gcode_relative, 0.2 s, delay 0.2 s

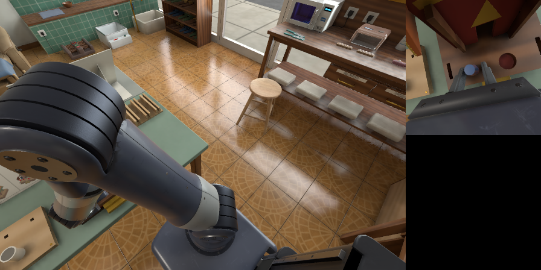R 407 232 62, 53 -1 -85, -2 -100 0, 38. Base. Camera -6 102 684, 43 -43 -79, -70 -71 0

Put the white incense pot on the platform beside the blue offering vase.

G91 G1 X-6.6 Y0.9 Z17.2
